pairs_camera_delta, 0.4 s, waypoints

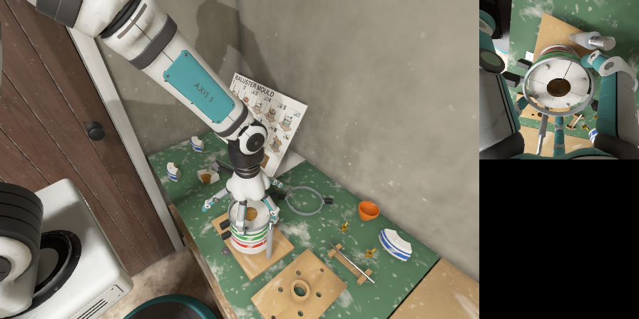R 28 137 622, 7 75 65, 100 -6 -3, 158, tips 0 -119 127, 63 -20 146, 69 95 129, -39 55 147, -64 -21 146. Base. Camera 645, -6 -75 -66

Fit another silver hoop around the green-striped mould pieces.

position x=+0 y=+7 z=+6 thumb thumb_x=+0 thumb_y=+1 thumb_z=+1 index index_x=-7 index_y=+3 index_z=+0 middle middle_x=+0 middle_y=+0 middle_z=+0 ring ring_x=+4 ring_y=-4 ring_z=+0 little little_x=+5 little_y=+1 little_z=+0 | base forward=+0 left=+0 turn_left=+0.0
